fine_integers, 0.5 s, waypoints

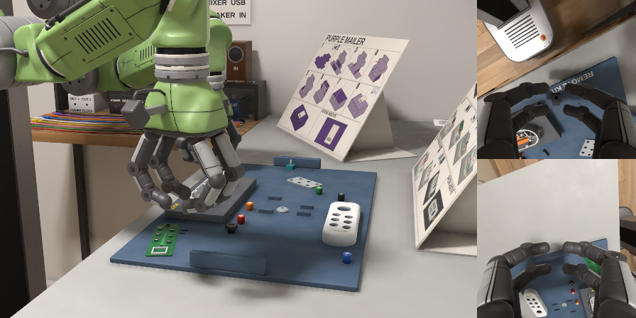R 459 -308 108, 0 0 -100, -97 26 0, 17, tips 18 -16 131, 18 16 131, -18 16 131, -18 -16 130. L 330 149 33, 0 0 -100, 47 88 0, 21, tips 18 18 131, 18 -18 131, -18 -18 130, -18 18 131. Base. Camera 692 -898 331, -27 93 -25, 96 28 -1
45894,-30775,10847,-19095,24915,1,1677,1843,-1638,13055,1842,1639,13062,-1842,1577,13053,-1842,-1583,13045,33004,14901,3331,7641,30471,-30,2085,1846,1844,13071,1842,-1842,13096,-1842,-1819,13047,-1842,1839,13056,0,0,0

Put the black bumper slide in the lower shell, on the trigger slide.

45906,-30728,10797,-19101,24910,-46,1692,1842,-1669,13053,1842,1683,13040,-1842,1561,13058,-1842,-1536,13059,32792,14904,970,7514,30518,-29,2051,1846,1858,13074,1842,-1851,13088,-1842,-1828,13039,-1842,1850,13049,13,-18,-2
